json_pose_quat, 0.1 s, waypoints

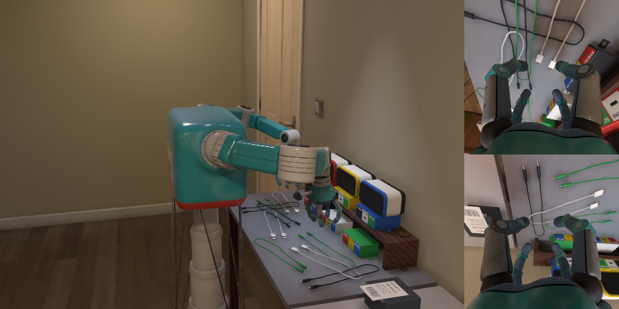R 344 -333 216, 14 2 -99, 61 78 10, 54, tips 0 -34 123, 34 0 123, 0 34 123, -34 0 123. L 418 235 137, -4 -8 -100, 45 89 -8, 60, tips 0 37 123, 36 0 123, 0 -36 123, -36 0 123. Base. Camera -229 -1583 816, 20 94 -27, 98 -21 -1
{"right": {"position": [0.344, -0.333, 0.216], "rotation": [0.066, 0.328, 0.942, 0.031], "gripper": 0.054, "thumb": [0.000, -0.034, 0.123], "index": [0.034, 0.000, 0.123], "middle": [0.000, 0.034, 0.123], "ring": [-0.034, 0.000, 0.123]}, "left": {"position": [0.418, 0.235, 0.137], "rotation": [0.008, -0.231, -0.972, 0.041], "gripper": 0.060, "thumb": [0.000, 0.037, 0.123], "index": [0.036, 0.000, 0.123], "middle": [0.000, -0.036, 0.123], "ring": [-0.036, 0.000, 0.123]}, "base": [0.000, 0.000, 0.000]}

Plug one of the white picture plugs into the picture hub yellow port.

{"right": {"rotation": [0.062, 0.328, 0.942, 0.032], "index": [0.033, 0.000, 0.123], "middle": [0.000, 0.033, 0.123], "ring": [-0.033, 0.000, 0.123]}, "left": {"position": [0.453, 0.227, 0.075], "rotation": [-0.014, -0.413, -0.909, 0.048]}, "base": [0.000, 0.000, 0.001]}
